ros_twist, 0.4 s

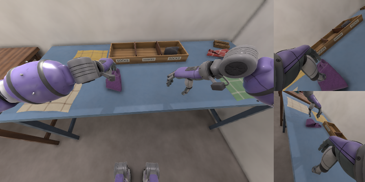R 451 -191 102, 0 0 -100, 70 72 0, 62, tips 15 8 125, 21 86 125, 4 86 126, -13 86 122. L 549 133 101, 28 -3 -96, -95 11 -28, 51, tips 15 -14 125, 21 -80 126, 4 -80 126, -13 -80 122. Base. Head 0 54. Camera 179 0 452, 59 0 -81, 0 -100 0

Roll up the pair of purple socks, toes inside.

right_twist: {linear: {x: 0.000, y: 0.000, z: 0.000}, angular: {x: 0.00, y: 0.00, z: 0.00}}
right_gripper: {position: 0.063}
right_thumb: {thumb_x: 0.000, thumb_y: 0.000, thumb_z: 0.000}
right_index: {index_x: 0.000, index_y: 0.000, index_z: 0.000}
right_middle: {middle_x: 0.000, middle_y: 0.000, middle_z: 0.000}
right_ring: {ring_x: 0.000, ring_y: 0.000, ring_z: 0.000}
left_twist: {linear: {x: -0.032, y: -0.006, z: -0.035}, angular: {x: -0.06, y: -0.36, z: -0.10}}
left_gripper: {position: 0.052}
left_thumb: {thumb_x: 0.000, thumb_y: 0.000, thumb_z: 0.000}
left_index: {index_x: 0.000, index_y: 0.000, index_z: 0.000}
left_middle: {middle_x: 0.000, middle_y: 0.000, middle_z: 0.000}
left_ring: {ring_x: 0.000, ring_y: 0.000, ring_z: 0.000}
cmd_vel: {linear: {x: 0.000, y: 0.000}, angular: {z: 0.000}}
head: {pan: 0.00, tilt: 0.00}
